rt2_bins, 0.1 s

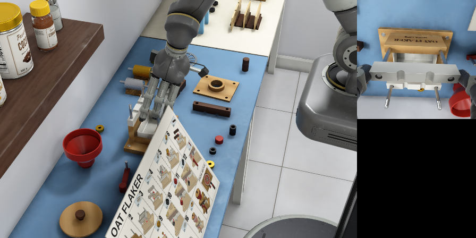R 555 73 167, 21 3 -98, -10 100 1, 122, tips 0 -75 176, 30 106 172, 0 70 178, -30 99 175. Base. Camera 89 1090 1098, 28 -68 -67, -93 -38 -1

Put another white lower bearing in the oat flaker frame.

0 128 128 118 128 128 128 77 128 128 128 128 128 128 128 128 128 128 128 128 128 128 128
